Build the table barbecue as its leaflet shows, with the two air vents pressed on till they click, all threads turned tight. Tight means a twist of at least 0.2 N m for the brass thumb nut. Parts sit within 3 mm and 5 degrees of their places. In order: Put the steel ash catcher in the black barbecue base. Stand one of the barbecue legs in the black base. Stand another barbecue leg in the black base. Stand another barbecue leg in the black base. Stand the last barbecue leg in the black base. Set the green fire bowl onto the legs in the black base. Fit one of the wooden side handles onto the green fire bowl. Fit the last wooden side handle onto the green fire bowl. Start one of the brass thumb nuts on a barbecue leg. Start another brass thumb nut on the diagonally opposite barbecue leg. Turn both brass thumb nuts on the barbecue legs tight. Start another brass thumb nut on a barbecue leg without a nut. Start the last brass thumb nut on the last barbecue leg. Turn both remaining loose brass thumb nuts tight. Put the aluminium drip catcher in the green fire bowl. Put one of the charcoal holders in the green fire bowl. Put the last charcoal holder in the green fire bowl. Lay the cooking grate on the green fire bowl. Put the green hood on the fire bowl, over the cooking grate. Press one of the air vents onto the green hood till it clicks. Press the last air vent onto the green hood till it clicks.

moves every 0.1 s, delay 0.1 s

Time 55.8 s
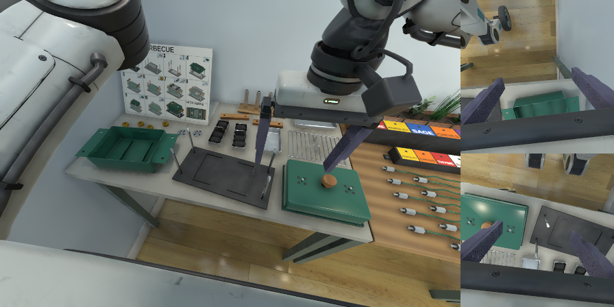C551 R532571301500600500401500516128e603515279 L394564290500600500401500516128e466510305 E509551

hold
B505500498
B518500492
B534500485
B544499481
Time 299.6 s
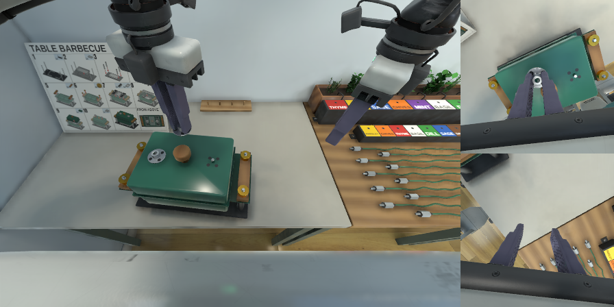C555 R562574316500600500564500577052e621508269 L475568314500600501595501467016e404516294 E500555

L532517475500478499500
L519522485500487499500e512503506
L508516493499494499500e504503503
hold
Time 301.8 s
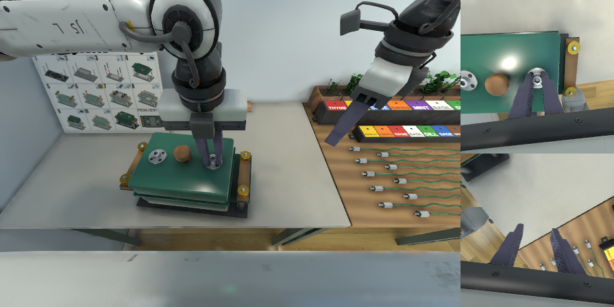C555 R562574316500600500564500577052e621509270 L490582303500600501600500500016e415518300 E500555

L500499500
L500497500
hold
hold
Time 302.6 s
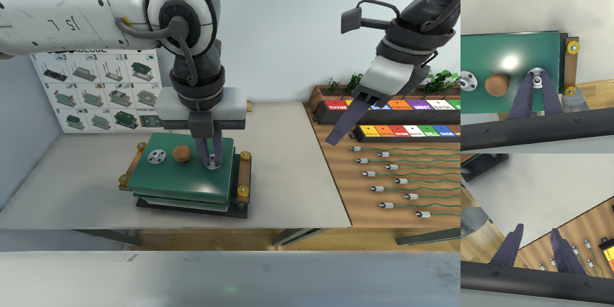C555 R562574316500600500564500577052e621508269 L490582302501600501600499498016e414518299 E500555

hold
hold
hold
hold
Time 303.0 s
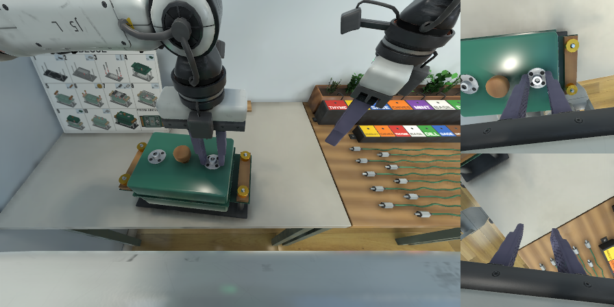C555 R562574316500600500564500577052e621508269 L490582302500600500600500494030e415518300 E500555

L500498500
L499484500500497500500
L495468501500494500500
L481460502
L464460504500498500540
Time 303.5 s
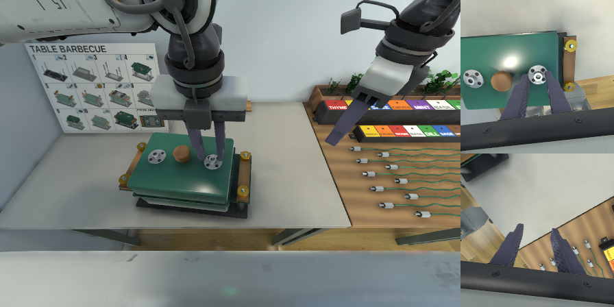C555 R562574316500600500564500577052e621508269 L489575302500600501600500498030e414514298 E500555

L450468505500500500540
L443476505499500500540e453497471
L440482506499500500539e454495465
L439487506e457500463
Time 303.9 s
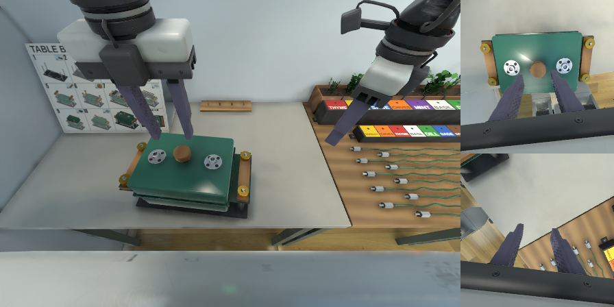C555 R562574316500600500564500577052e621508269 L469560304501600501600499500062e397511288 E500555

L437492506e461506463
L439496506e466506463
L450501505e475507470
L463506504
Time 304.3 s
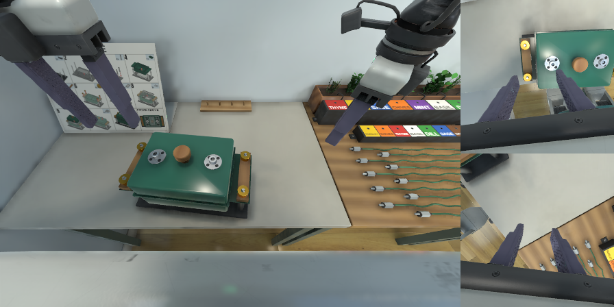C555 R562574316500600500564500577052e621508269 L442556307501600500600499500070e380512271 E500555

L480506503
hold
hold
hold
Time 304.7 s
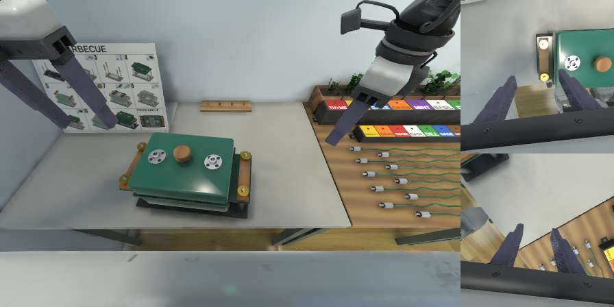C555 R562574316500600500564500577052e621508269 L432558308501600500600499500080e375515266 E500555

hold
hold
hold
hold
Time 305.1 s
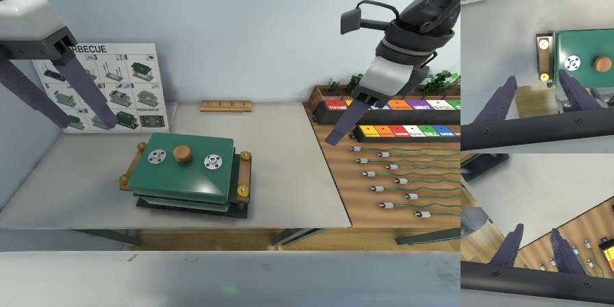C555 R562574316500600500564500577052e621508269 L432558308500600500600500500080e375515266 E500555

hold
hold
hold
hold
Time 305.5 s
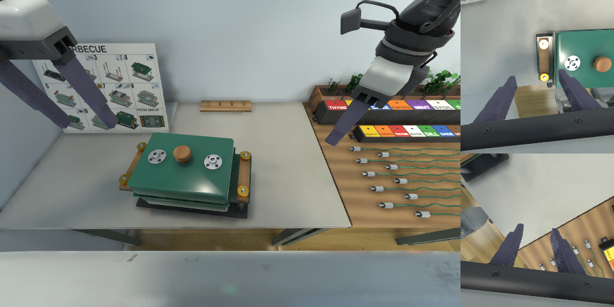C555 R562574316500600500564500577052e621508269 L432558308500600500600500500080e375515266 E500555

done
